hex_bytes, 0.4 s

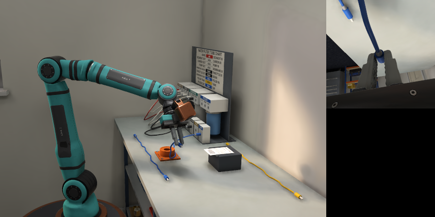R 67 472 1353, 21 78 -59, 94 1 35, 13. Camera 623, 0 24 97, 100 0 0

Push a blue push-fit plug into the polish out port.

9D599A4445C57FB531FFA
